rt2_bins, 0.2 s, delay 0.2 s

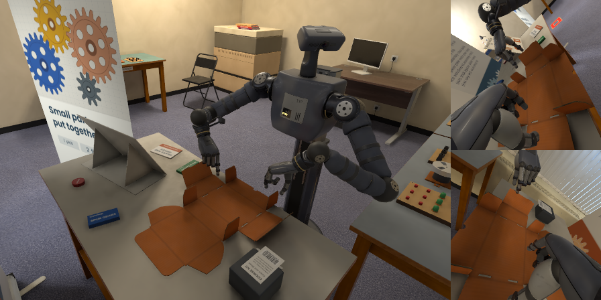R 510 -102 933, 1 4 -100, 26 96 4, 62, tips 15 -6 124, 15 100 126, 7 44 74, -10 41 66, -21 39 60. L 440 174 947, 22 -3 -97, -33 94 -10, 29, tips 15 -15 125, 15 -75 126, 6 -44 75, -10 -40 66, -22 -39 59. Base. Camera 1130 635 1559, -60 -64 -49, -74 67 3

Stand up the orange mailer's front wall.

0 128 155 110 125 129 138 88 128 128 128 128 128 128 128 128 128 128 128 128 128 128 128 114 121 117 134 120 121 203 128 125 128 128 128 128 128 128 128 128 128 128 128 128 128 128 128 128
